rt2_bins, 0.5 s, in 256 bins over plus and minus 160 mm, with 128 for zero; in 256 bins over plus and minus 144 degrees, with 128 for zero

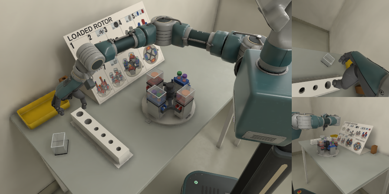R 661 56 953, -1 1 -100, 88 48 -1, 63, tips 15 8 124, 24 86 126, 6 86 125, -10 41 66, -21 39 60. Base. Camera 263 551 1583, 17 -69 -71, -97 -23 -1

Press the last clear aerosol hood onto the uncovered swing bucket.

0 169 178 73 128 128 122 87 128 128 128 128 128 128 128 128 128 128 128 128 128 128 128 128 128 128
